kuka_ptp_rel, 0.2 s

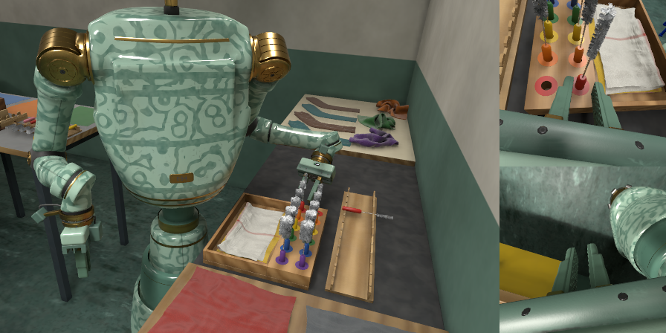R joints -19 20 -13 134 147 123 75, 247 -237 46, 13 -1 -99, -99 9 -13, 15. L joints -37 -6 65 111 132 -128 -58, 85 376 78, 56 -58 -59, -72 -70 0, 26. Torso joints 405. Base. Camera 987 -77 646, -86 26 -43, 27 96 5

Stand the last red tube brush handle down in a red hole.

L: PTP_REL {A1 -1.80, A2 1.55, A3 0.57, A4 -0.42, A5 2.34, A6 0.15, A7 0.18}
